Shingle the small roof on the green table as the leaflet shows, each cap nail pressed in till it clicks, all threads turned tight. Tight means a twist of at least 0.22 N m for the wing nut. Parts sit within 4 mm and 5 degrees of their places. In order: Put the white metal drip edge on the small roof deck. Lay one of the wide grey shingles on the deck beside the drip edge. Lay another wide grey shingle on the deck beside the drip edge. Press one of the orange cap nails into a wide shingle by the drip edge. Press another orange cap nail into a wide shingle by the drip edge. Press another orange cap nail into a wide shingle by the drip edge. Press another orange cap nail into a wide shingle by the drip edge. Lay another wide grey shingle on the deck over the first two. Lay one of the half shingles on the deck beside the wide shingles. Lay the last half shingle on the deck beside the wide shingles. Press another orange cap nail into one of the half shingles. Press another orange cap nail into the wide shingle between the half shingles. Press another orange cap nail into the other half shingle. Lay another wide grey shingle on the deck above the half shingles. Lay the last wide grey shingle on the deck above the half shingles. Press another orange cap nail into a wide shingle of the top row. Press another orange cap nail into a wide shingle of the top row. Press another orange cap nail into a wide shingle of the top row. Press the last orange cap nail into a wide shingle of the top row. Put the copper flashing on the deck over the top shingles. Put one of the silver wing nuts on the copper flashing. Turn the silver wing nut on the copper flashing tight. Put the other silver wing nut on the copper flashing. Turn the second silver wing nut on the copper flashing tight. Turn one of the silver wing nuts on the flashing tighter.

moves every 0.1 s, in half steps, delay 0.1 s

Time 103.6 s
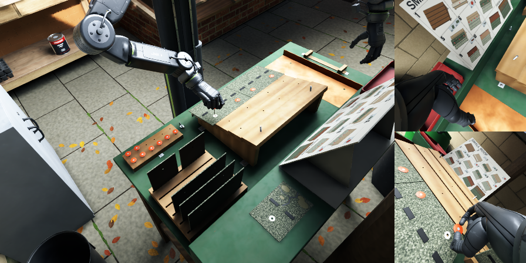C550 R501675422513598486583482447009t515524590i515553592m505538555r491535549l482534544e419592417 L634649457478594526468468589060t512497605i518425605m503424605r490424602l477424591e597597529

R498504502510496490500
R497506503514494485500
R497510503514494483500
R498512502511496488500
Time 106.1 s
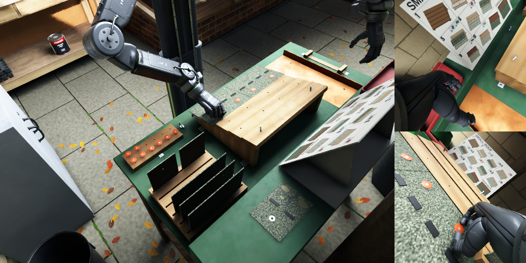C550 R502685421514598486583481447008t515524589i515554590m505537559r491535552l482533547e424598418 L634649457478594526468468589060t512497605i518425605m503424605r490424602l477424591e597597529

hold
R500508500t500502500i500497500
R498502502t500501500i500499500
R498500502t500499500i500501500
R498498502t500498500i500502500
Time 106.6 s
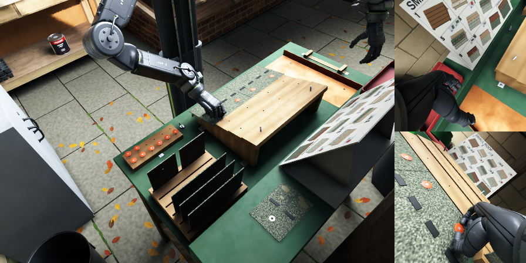C550 R502685421513598486583482447008t515524589i515554590m505537559r491535553l482533548e424597418 L634649457478594526468468589060t512497605i518425605m503424605r490424602l477424591e597597529

Rt500496501i500503500
R500496502t499496501i499504500
R500492502t499492502i499509501m500500501r500500501l500500501
R500486502t498491502i498510501m500500502
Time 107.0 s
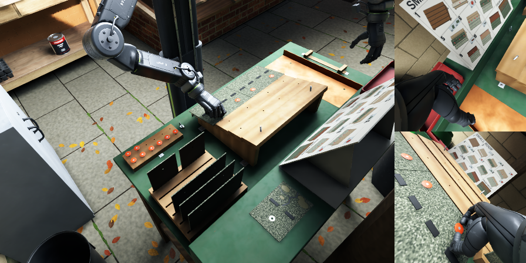C550 R502685421513598486583482447013t514521590i515555590m505537559r491535553l482533548e423597418 L634649457478594526468468589060t512497605i518425605m503424605r490424602l477424591e598597530

R497470503t499492501i498512501m500500503r500500502l500500501
R494454509t500497500i499506501l501500501
R492442510t500501499i500500501
R489436512i500497500r500499501
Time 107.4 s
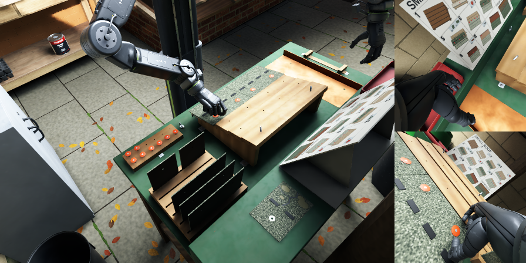C550 R501680422513598486583482447025t513514591i513566591m505536562r491535554l482533549e421594417 L634649457478594526468468589060t512497605i518425605m503424605r490424602l477424591e597597529

R492444510t500502500l500500501
R492458508
R497476505
hold
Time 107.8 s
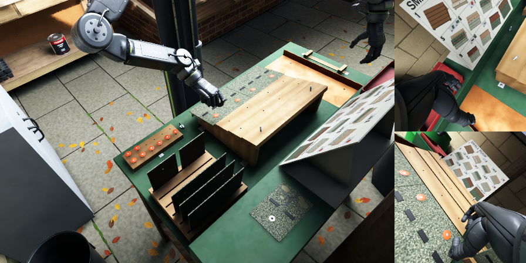C550 R500671423513598486583482447021t513516590i514563591m505537562r492534555l482533550e417590417 L634649457478594526468468589060t512497605i518425605m503424605r490424602l477424591e597597529

hold
hold
hold
Rt500499503i500503505m500500504
Rt501492510i501511511m499504519
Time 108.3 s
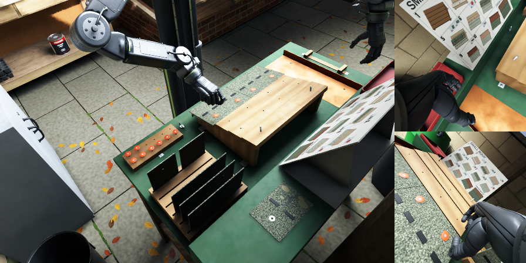C550 R500670423513598486583482447022t514516591i513564592m505536563r492534555l482533550e417590417 L634649457478594526468468589060t512497605i518425605m503424605r490424602l477424591e597597529

Rt502482513i503520513m499524537
Rt501476509i504521507m499544537
Ri504512503m500545524
Rt498490500i504504500m502533507
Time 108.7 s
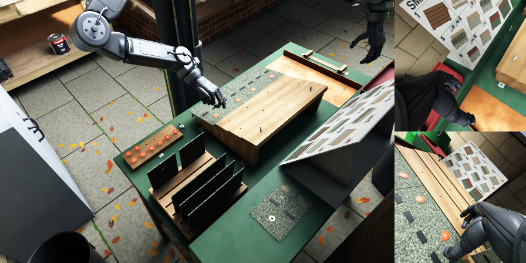C550 R500670423513598486583482447079t515492604i517587605m504579606r492534555l482533550e417590417 L634649457478594526468468589060t512497605i518425605m503424605r490424602l477424591e597597529

Ri503502500m501516501
hold
hold
R498486500t500506501i500495501m500498499
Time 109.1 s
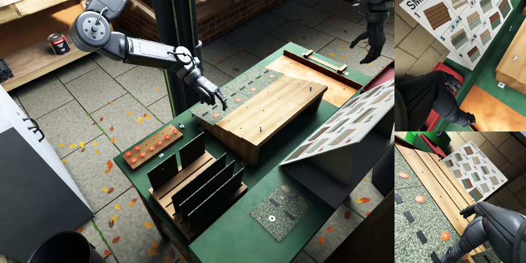C550 R500670423513598486583482447081t513490603i520589604m505589606r492534555l482533550e417590417 L634649457478594526468468589060t512497605i518425605m503424605r490424602l477424591e597597529

R499470494t500511501i500490501m500492499e499480494
R500452473502504502500t500513501i500487501m500489500
R499444449503508503500t499512500i500489500m500488500
R502446418505512505500t499511500i500490500m500488500
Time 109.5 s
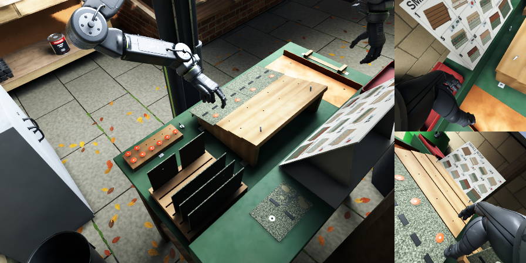C550 R500664420512598487582483445062t513503605i520575606m505579605r492534555l482533550e415585416 L634649457478594526468468589060t512497605i518425605m503424605r490424602l477424591e597597529

R502452392507514506500t500512500i500490500m500488500
R503458378509516506500t500514500i500490500m500488500
R505458370511518507500t500512500i500489500m500488500
R503460369511520507500t500509500m500488500
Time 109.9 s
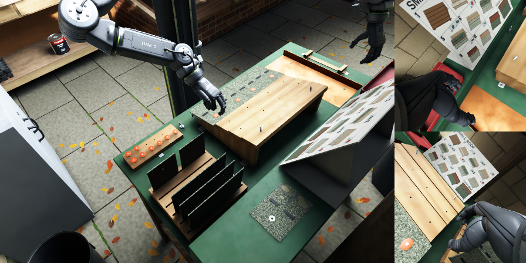C550 R501656397506599492576490436030t512519605i520561606m505562605r492534555l482533550e414578415 L634649457478594526468468589060t512497605i518425605m503424605r490424602l477424591e597597529

R503460369509520506500t500503500i500494500m500495500
R503460369509518506500m500498500e532474478
R500462371509518506500t501507498i500494499m500497499r500500499l500500499e538474476
R492468373507516504500t500502500i500498500m500498500r500501500l501500500
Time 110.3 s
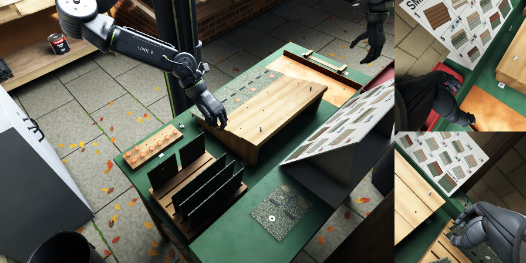C550 R501651378502600497570496429023t513522604i520557606m505558605r492534555l482533550e418573412 L634649457478594526468468589060t512497605i518425605m503424605r490424602l477424591e597597530

R478480380505514503500t500506499i500496499m500497499
R456496388503510503500t500498500i500501500m500499500r500500501l500500501
R439512396t500498500
R432526411
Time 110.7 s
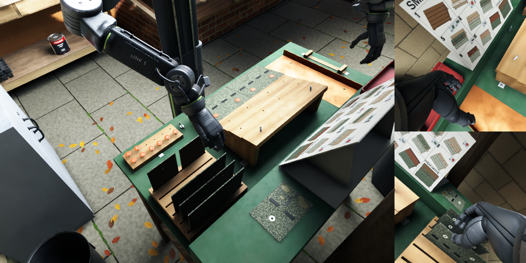C550 R494650356500600500566500425019t513524604i520555605m505555605r492534556l482533550e422571410 L634649457478594526468468589060t512497605i518425605m503424605r490424602l477424591e598597530

R440534429
R457534453
R477528474
R490516492
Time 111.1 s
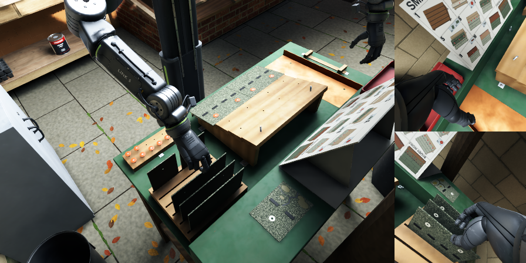C550 R487656347500600500566500424020t513523604i520556605m505555605r492534556l482533550e424573409 L634649457478594526468468589060t512497605i518425605m503424605r490424602l477424591e598597530

R496508499
hold
hold
hold
hold
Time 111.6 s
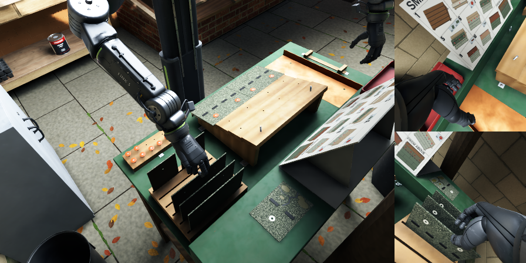C550 R487656347500600500565500424020t513523604i520556605m505555605r492534556l482533550e425574409 L634649457478594526468468589060t512497605i518425605m503424605r490424602l477424591e598597530

R501498504
hold
hold
hold
R499504504502500500500
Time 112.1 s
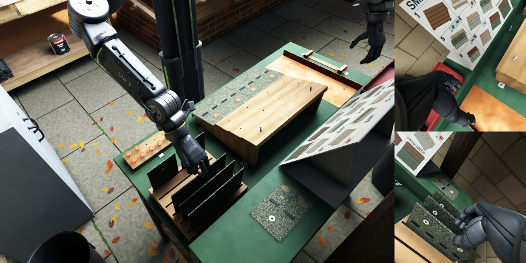C550 R487656347500600500565500424020t513523604i520556605m505555605r492534556l482533550e425574409 L634649457478594526468468589060t512497605i518425605m503424605r490424602l477424591e598597530

R502512502503500503500
R504526501505500505500
R504534499505500505500
R506534501505500505500e537516490
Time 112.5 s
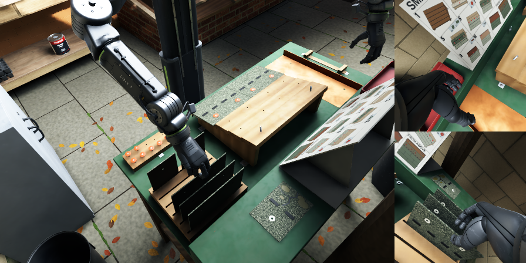C550 R488661347498600503565504425020t513523604i520556605m505555605r492534556l482533550e428576408 L634649457478594526468468589060t512497605i518425605m503424605r490424602l477424591e598597530

R503528503505500503500t500502500i500498500m500498500e530510494
R502516502t500504500i500495500m500496500
R500510502
Rt500504500i500495500m500496500
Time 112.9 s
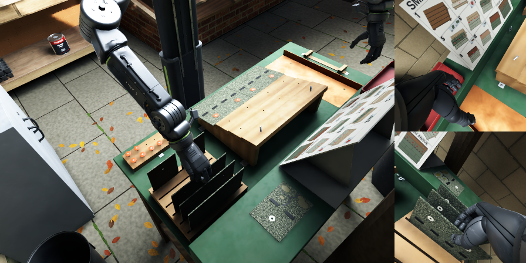C550 R488664347497600505565506425013t513526604i520552605m505552605r492534556l482533550e431577407 L634649457478594526468468589060t512497605i518425605m503424605r490424602l477424591e597597530

Rt500503500i500495500m500496500
Rt500503500i500495500m500496500
Rt500503500i500495500m500496500
Rt500503500i500495500m500496500
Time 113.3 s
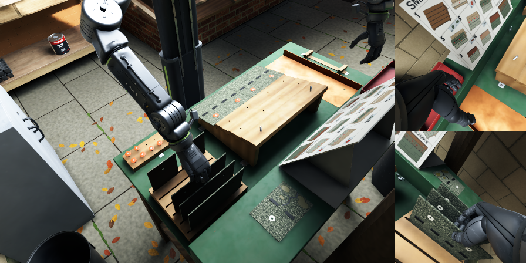C550 R488665347497600505565506425005t513529604i520546606m505548605r492534556l482533550e432577407 L634649457478594526468468589060t512497605i518425605m503424605r490424602l477424591e597597530

R499496504t500503500i500495500m500496500
R499488504t500504500m500496500
R501478504t500506498i499496498m500498499r500500499
R502460502t502519492i497490495m499493495r500500498l501500498
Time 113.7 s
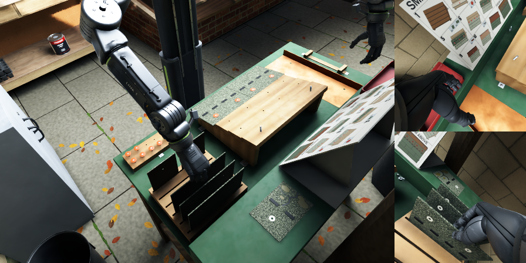C550 R488664347496600505565506425000t513531605i520543606m505544605r492534556l482533550e431577407 L634649457478594526468468589060t512497605i518425605m503424605r490424602l477424591e597597530

R503440503t504530483i495484492m499487491r500500497
R508420512498500500500t505532481i495483491m499486491
R511406525i495482490m499486491r500500498l501500498
R516394540497500497500r500500498
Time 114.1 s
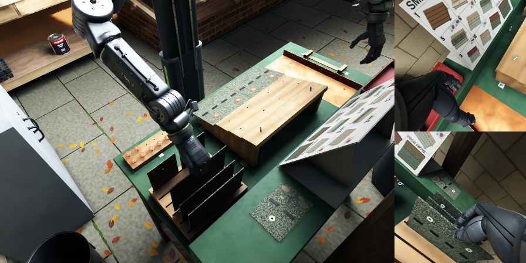C550 R489652348497600504565505424000t513534603i520543605m505543604r492534553l483533548e426571408 L634649457478594526468468589060t512497605i518425605m503424605r490424602l477424591e597597530

R521388554495500495500r500500498l500500498
R528394566r500500498l500500498
R537408574497500495500
R550436587498500498500t504530482r500500498l500500498
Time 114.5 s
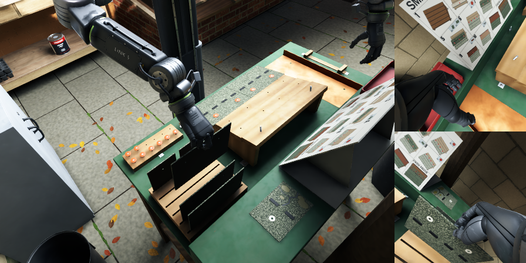C550 R493635357499600501565501424000t513534603i519543605m506543604r492534551l482533546e417566411 L634649457478594526468468589060t512497605i518425605m503424605r490424602l477424591e597597530

R562460598e503486497
R570480608
R575490613r500501498l500501498
R577494614
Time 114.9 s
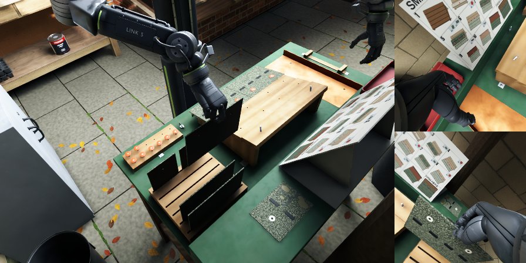C550 R504630374500600500565500424000t513534603i519543605m506543604r492534549l482533544e418564411 L634649457478594526468468589060t512497605i518425605m503424605r490424602l477424591e598597530

R577496616
R573500615502500500500
R571506614505498503500e576508474
R564516615512498509500m498486492r500501499l500501500e588506475
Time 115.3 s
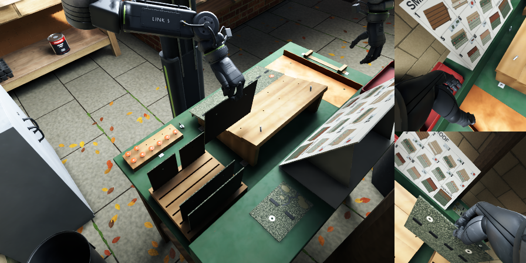C550 R518630395499600502565502424000t513534603i519543605m506543604r492534548l482534543e428566407 L634649457478594526468468589060t512497605i518425605m503424605r490424602l477424591e598597530

R558526616519500517500e600504475
R551534618526500522500
R549540618529500525500
R547542617531500525500e616510493
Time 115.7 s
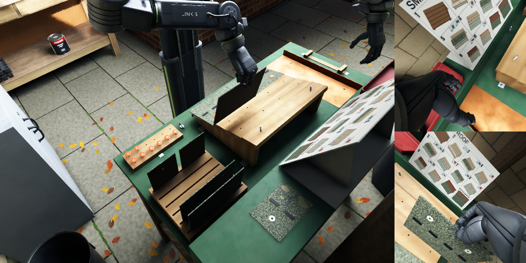C550 R527636415486598516564521426000t513534603i519543605m505543604r492535547l482535543e445568403 L634649457478594526468468589060t512497605i518425605m503424605r490424602l477424591e597597530

R547544617531500525500e625502501
R546544617529498525500e627488508
R544544612529498525500e623498517
R537546599526500522500
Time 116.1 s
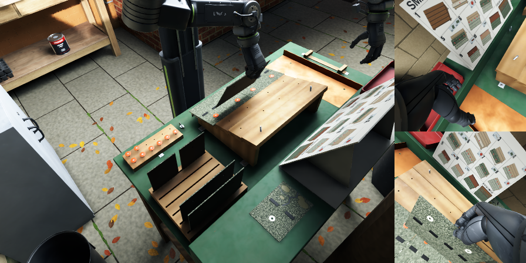C550 R534643433473591530560540431000t513534603i519543605m505543604r492535547l482535543e466568404 L634649457478594526468468589060t512497605i518425605m503424605r490424602l477424591e598597530

R530546578521500517500
R517542551514500509500
R508532526507500504500
R502518511
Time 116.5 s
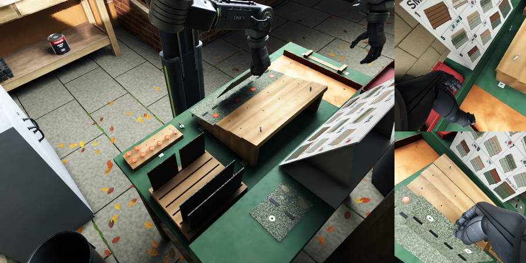C550 R538651444466586539556552435000t513534603i519543605m505543604r492535547l482535543e476573408 L634649457478594526468468589060t512497605i518425605m503424605r490424602l477424591e597597530

R499508504
hold
hold
hold
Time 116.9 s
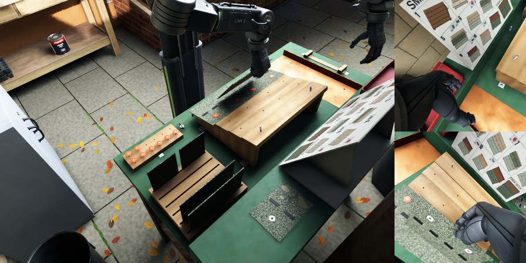C550 R538652444466586539556552435000t513534603i519543605m505543604r492535547l482535543e477574408 L634649457478594526468468589060t512497605i518425605m503424605r490424602l477424591e597597530

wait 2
R494498499
hold
R494498499
hold
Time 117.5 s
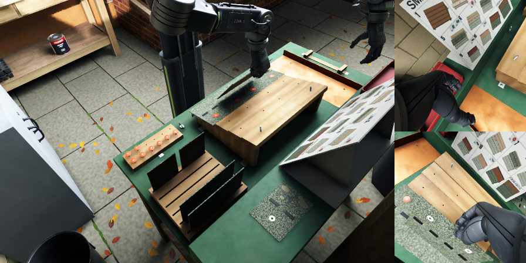C550 R538652444466586539556552435000t513534603i519543605m505543604r492535547l482535543e476573408 L634649457478594526468468589060t512497605i518425605m503424605r490424602l477424591e597597530

hold
hold
R500500498
R503504497
R506508493498498500500
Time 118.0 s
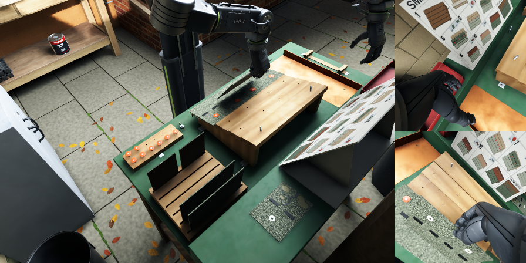C550 R538652443466586539556552435000t513534603i519543605m505543604r492535547l482535543e477574408 L634649457478594526468468589060t512497605i518425605m503424605r490424602l477424591e597597530

R508512490497498497500
R508512490
R506510491497500497500
hold
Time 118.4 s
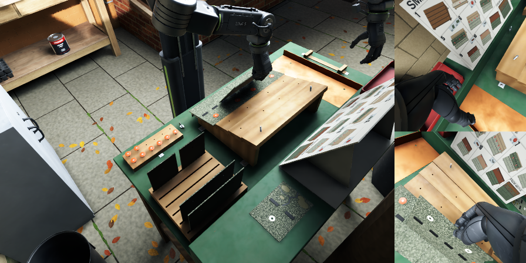C550 R540654441467587537557550435000t513534603i519543605m505543604r492535547l482535543e477575408 L634649457478594526468468589060t512497605i518425605m503424605r490424602l477424591e597597530

hold
hold
hold
R501502496t502523488i497485493m500490494r499501500
R506506491t501517492i498488495m500493496
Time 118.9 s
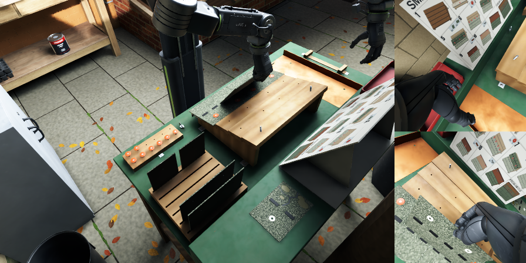C550 R540655441467587537558549435000t513534603i519543605m505543604r492535547l482535543e478575408 L634649457478594526468468589060t512497605i518425605m503424605r490424602l477424591e597597530

R514516483t500513495i499490496m499495497
R520526476t500510496i499492497m498496498
R523536470t499509497i496495498m499497499
R525542469t500508498
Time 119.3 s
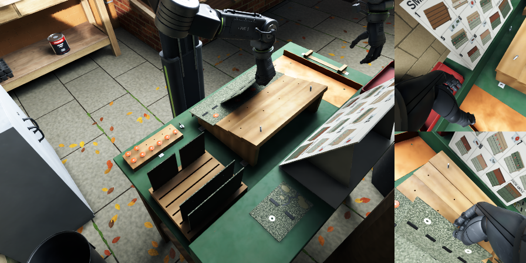C550 R544660437467587537557550435000t513533604i521544606m505544605r491536547l481535543e480577410 L634649457478594526468468589060t512497605i518425605m503424605r490424602l477424591e597597530

R525548469t499506498m500497499
R523550472t500505499e525526518
R518550475i499494498
R515548479t500504499m500497499
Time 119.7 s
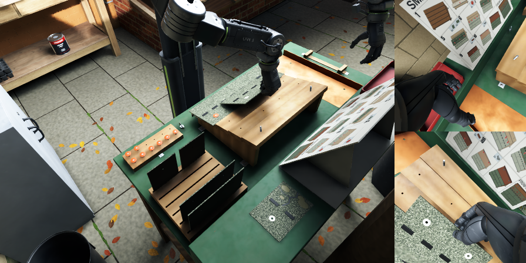C550 R548667433467587537557550435000t513532604i520544606m505545605r491536547l481535543e483582412 L634649457478594526468468589060t512497605i518425605m503424605r490424602l477424591e597597530

R510540484498500498500i499494498m500498499r500500501
R506528491t500503499i498495498m500498499l500500501
R503514495t500501499i499498499m500499499r500499500l500500501
Rt499500500i499500500m500500499r500500499l500500499
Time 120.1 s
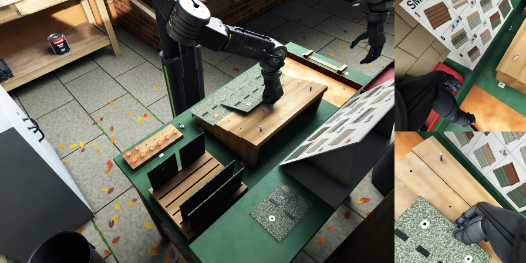C550 R550673430467587537557550435002t513531604i521546606m505545606r491536548l481535544e485585414 L634649457478594526468468589060t512497605i518425605m503424605r490424602l477424591e597597530

R498502500t500499500i500501500m500501500l500500499
Rt500498500m500502499
Rt500497500i500501499m500502499
Rt500496500i499502499m500503499
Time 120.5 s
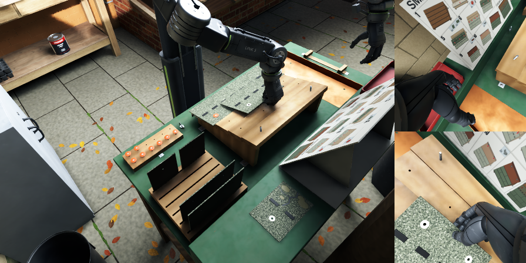C550 R550673430467587537558549435005t513530604i521548606m505547605r491536547l481535543e485586415 L634649457478594526468468589060t512497605i518425605m503424605r490424602l477424591e597597530

hold
Ri500502500m499503501
R498498502493500494500t500501500m499503501
R498498502488500489500t500502500
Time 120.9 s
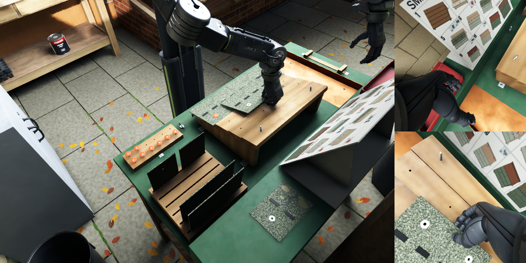C550 R550673430469588535558547434009t513527604i521550606m504549605r491536547l481535543e485586414 L634649457478594526468468589060t512497605i518425605m503424605r490424602l477424591e597597530

R498498500485502486500m500503501
R501498496483502484500
R504496493t500501500
R506496491493500494500m500501501
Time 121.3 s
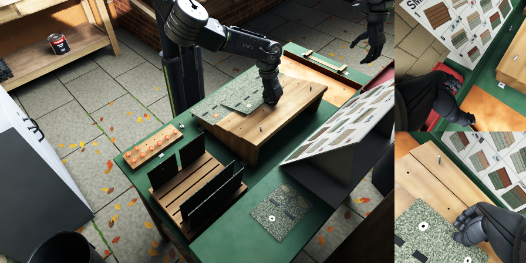C550 R550673429476593528561537430009t513529604i521550606m504551606r491536547l481535543e483585413 L634649457478594526468468589060t512497605i518425605m503424605r490424602l477424591e597597530

R500498498r500500501l500500501
R492500506i499501500m501499500r500499503l501498502
R484504515m501499499e498496498
R480506516r500499503l501499503
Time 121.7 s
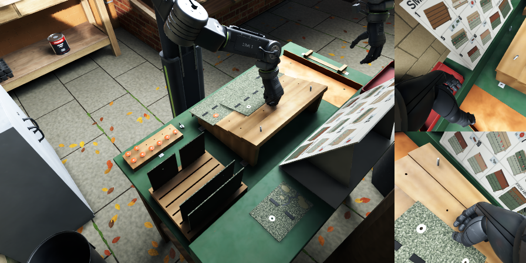C550 R550673430476593527561536430009t513529604i520550606m505551606r491535549l482534544e483585413 L634649457478594526468468589060t512497605i518425605m503424605r490424602l477424591e597597530

R482504516r500499502
R485504513r500500502l500500502
R487502511
R490502508r500500501
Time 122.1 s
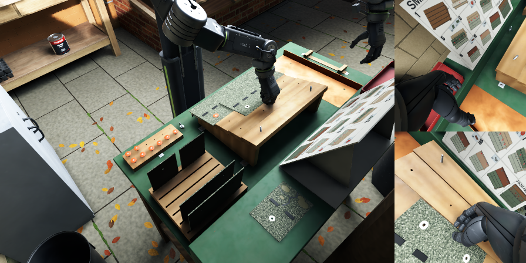C550 R548674432476593527561536430009t513529604i520550606m505550605r491534552l482533547e482585413 L634649457478594526468468589060t512497605i518425605m503424605r490424602l477424591e598597530

R492498506i501502500
R495490505i500501500
R495466505
R492444506t500499500i500499500r500500502l501500501
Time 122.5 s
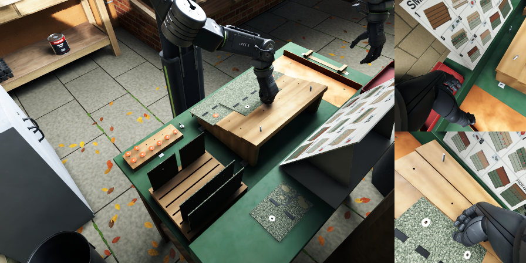C550 R547672433476593527561536430009t513529604i520552606m505550605r491534552l482533547e482584412 L634649457478594526468468589060t512497605i518425605m503424605r490424602l477424591e598597530

R492434508l501499502
R490440508
R492460506r500500502
R495480505l500500501
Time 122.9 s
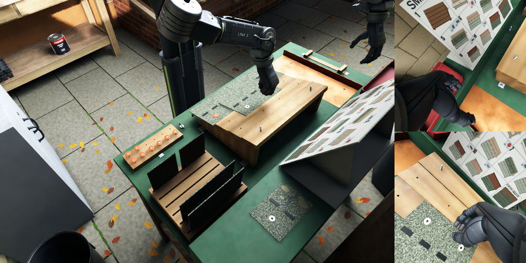C550 R546663434477593527561536430010t513528604i520551606m505550605r492534554l482532549e479579410 L634649457478594526468468589060t512497605i518425605m503424605r490424602l477424591e598597530

hold
hold
hold
R496486499t500495500i500505499m500505500
R489470495498500498500e492476492
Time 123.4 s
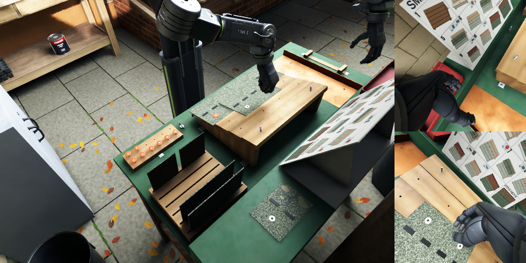C550 R546662434476593527561536430010t513528604i520551606m505550605r492534555l482533550e479579410 L634649457478594526468468589060t512497605i518425605m503424605r490424602l477424591e598597530

R471456481495500495500i500504500m500505500
R450450466491500494500m500502500
R424458446490500492500
R403468431486500489500
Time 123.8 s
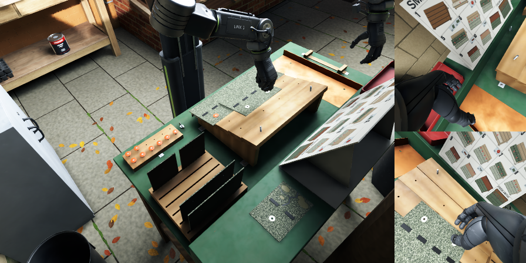C550 R541655430479595524562532429019t513524604i520555605m505556605r492534555l482533550e471573406 L634649457478594526468468589060t512497605i518425605m503424605r490424602l477424591e598597530

R388478422485500486500e368474478
R385480419483500486500
R385482421483500486500
R385484421483500486500
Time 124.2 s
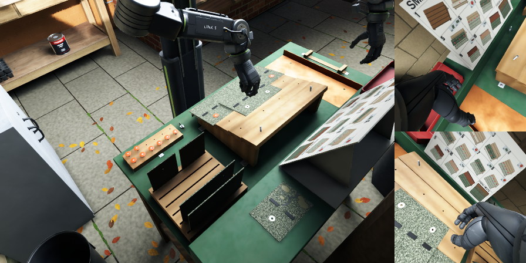C550 R524651416487598515564520426019t513524604i520555605m505556605r492534555l482533550e447569403 L634649457478594526468468589060t512497605i518425605m503424605r490424602l477424591e598597530

R385484421483500486500e352488528
R385486419483500486500e358488540
R388488415484500488500e373488547
R393496412486500489500e390494551
